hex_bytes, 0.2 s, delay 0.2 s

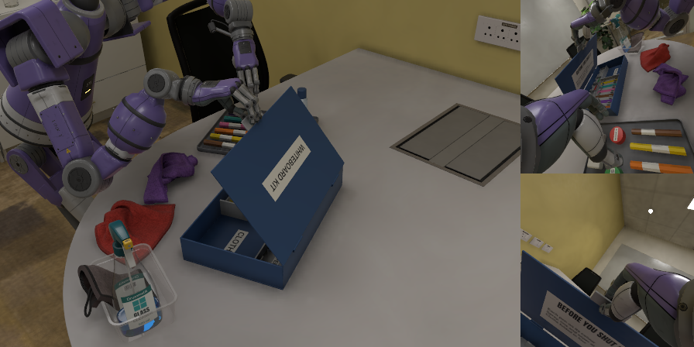R -39 565 1064, 66 72 -21, 68 -70 -22, 0, tips 16 40 124, 19 54 125, 5 53 124, -11 52 120. L -78 665 1428, 0 100 0, -20 0 98, 73, tips 15 -3 125, 21 -91 125, 4 -91 125, -12 -92 122. Base. Camera 847, -2 56 83, 100 4 0

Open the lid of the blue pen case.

81379E796800800800FFF8008008008008008008008008008008008008008008008008008003E2800800800800800800800800800800800800800800800
